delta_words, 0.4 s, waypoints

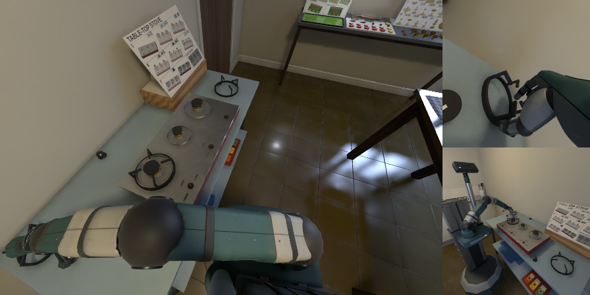R -594 608 32, -38 88 28, -89 -27 -37, 33, tips 15 14 124, 15 80 125, 7 44 74. Base. Camera 658, 0 84 54, 100 0 0

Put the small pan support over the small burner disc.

R right 0 tipaway 0 close 17t500512500i500488500m500500500 B500500500
